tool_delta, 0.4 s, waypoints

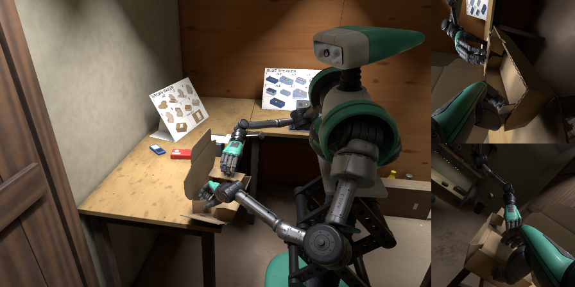R 67 692 1049, -13 92 -36, -30 -38 -87, 58, tips 15 11 124, 21 83 125, 4 85 126, -12 84 122, -27 85 109. L -45 728 883, -62 77 13, -17 3 -98, 4, tips 14 -34 125, 20 -54 125, 5 -52 123, -13 -50 121, -27 -52 109. Base. Camera 1572, -1 46 89, 100 1 0

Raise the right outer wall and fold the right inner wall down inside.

R500499504501500500501t500500500m500501501r500500500l500500500 L482497450499503493537t501519500i501478501m500476502r500475501l499477501 B500500500
